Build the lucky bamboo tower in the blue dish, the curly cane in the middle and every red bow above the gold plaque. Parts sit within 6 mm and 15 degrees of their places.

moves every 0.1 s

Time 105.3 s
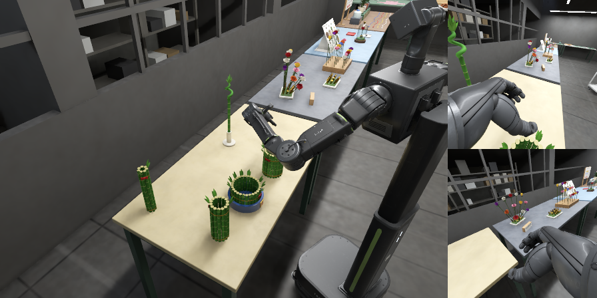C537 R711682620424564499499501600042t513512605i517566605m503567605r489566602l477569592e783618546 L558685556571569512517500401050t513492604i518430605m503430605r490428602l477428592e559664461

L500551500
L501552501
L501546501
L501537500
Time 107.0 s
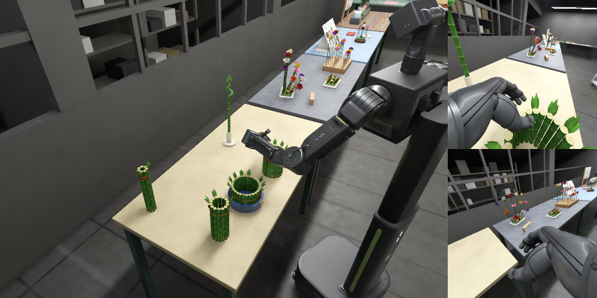C537 R711682620424564499499501600042t513512605i517566605m503567605r489566602l477569592e783618546 L558718557571569512517500401031t513482604i518438605m503437605r490438602l477437592e568676467

L501519499t500494499i500504499m500501500
L500512500t502480495i500511498m500505499
Lt500501500i500500499m500502500
Li500497501
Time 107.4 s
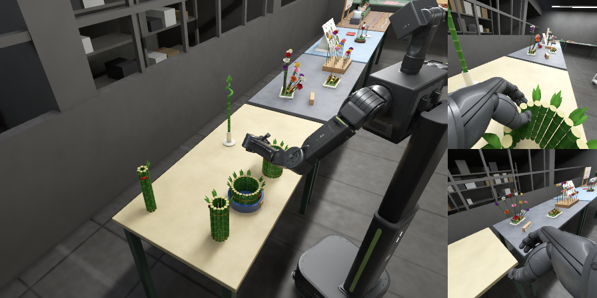C537 R711682620424564499499501600042t513512605i517566605m503567605r489566602l477569592e783618546 L558723557571570512517500401015t514471602i518446604m503441605r490440602l477438592e569677469

Lt499511502
Lt499505501
Lt500501500
Lt501494500i500506500m500506500r500505500
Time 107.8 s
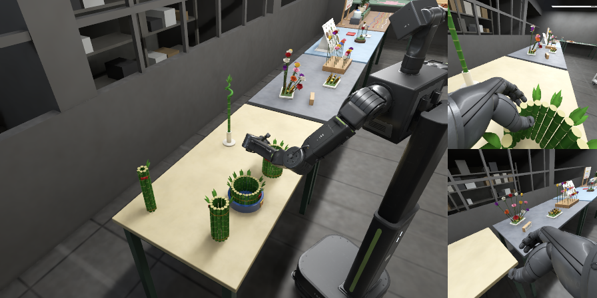C537 R711682620424564499499501600042t513512605i517566605m503567605r489566602l477569592e783618546 L558723557571570512517500401028t513481604i518440606m503441605r490440602l477438592e569677469

Lt502482499i501507501m500508501r499508500
L500501499t502483499i501507500m500508500r499508500
Lt501487499i500507500m500509499r500509499
Lt501488497i499507499m500510497r501509499
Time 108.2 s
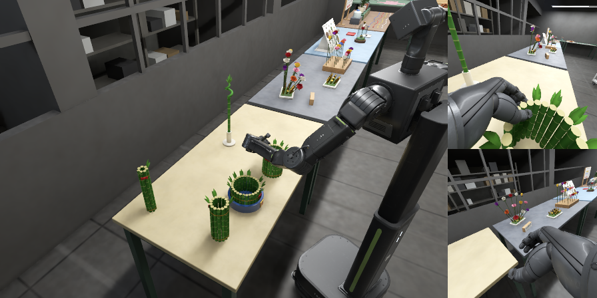C537 R711682620424564499499501600042t513512605i517566605m503567605r489566602l477569592e783618546 L558723557571570512517500402009t514469605i518447607m503448607r489450602l477438592e569677469

Lt501482494i499507500m500511497
Lt502476490r501506499
Lt502473489i499508498r501508497
Lt501472488i499510497r501511495
Lr502513493
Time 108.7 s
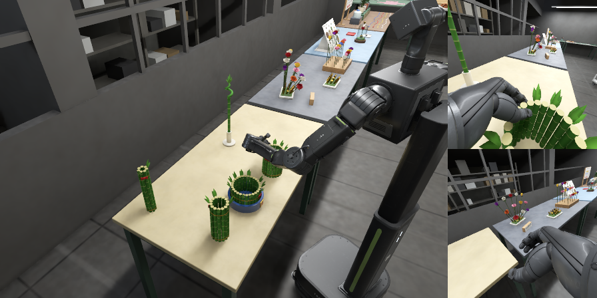C537 R711682620424564499499501600042t513512605i517566605m503567605r489566602l477569592e783618546 L558723557570570512517500401007t514468605i518448607m503449607r489453602l477438592e569677469

Lt500471487
hold
hold
L500489499t497488494r498504498
